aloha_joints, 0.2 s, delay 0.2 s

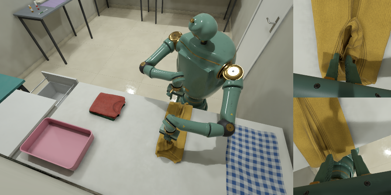R joints 80 3 -79 114 125 -135 -49, 328 44 102, 0 0 -100, 45 -89 0, 40. L joints 71 38 -61 91 110 -123 -68, 543 232 51, -1 0 -100, -41 91 0, 15. Torso joints 263. Base. Camera 858 490 964, -34 -52 -78, -81 58 -3
[1.247, 0.668, -1.069, 1.582, 1.925, -2.153, -1.189, 0.14, 1.396, 0.058, -1.383, 1.998, 2.180, -2.362, -0.857, 0.37, 0.263, 0.000, 0.000, 0.000]

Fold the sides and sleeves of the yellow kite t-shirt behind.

[1.238, 0.681, -1.064, 1.589, 1.921, -2.147, -1.201, 0.05, 1.396, 0.058, -1.383, 1.998, 2.180, -2.362, -0.857, 0.37, 0.263, 0.000, 0.000, 0.000]
